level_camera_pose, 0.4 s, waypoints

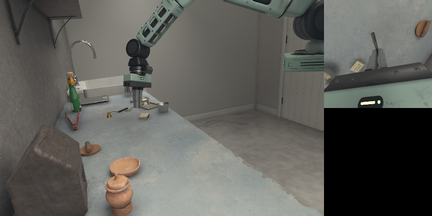R -119 220 830, -10 96 -26, -64 -26 -72, 5. Camera 316, -3 28 96, 100 9 0
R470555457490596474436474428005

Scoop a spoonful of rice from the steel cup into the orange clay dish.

R478548467490585449415466459000
